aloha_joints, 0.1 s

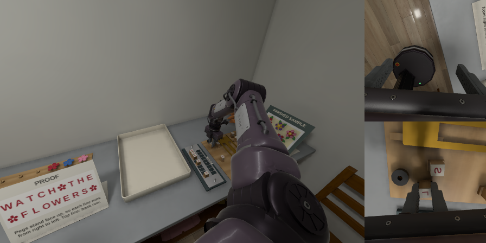R joints -64 122 -7 60 -20 41 35, 395 -680 35, 0 0 -100, -96 26 0, 19. L joints 154 42 -147 113 -67 37 -172, 444 267 292, 0 0 -100, 67 -75 0, 110. Torso joints 739. Base. Camera 113 -68 667, 54 -61 -58, -75 -66 0
[2.680, 0.725, -2.566, 1.976, -1.173, 0.638, -3.006, 1.00, -1.121, 2.128, -0.126, 1.053, -0.341, 0.723, 0.607, 0.17, 0.739, 0.000, 0.000, 0.000]

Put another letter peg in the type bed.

[2.680, 0.726, -2.566, 1.976, -1.173, 0.637, -3.006, 1.00, -1.103, 2.128, -0.138, 1.061, -0.347, 0.724, 0.602, 0.00, 0.739, 0.000, 0.000, 0.000]
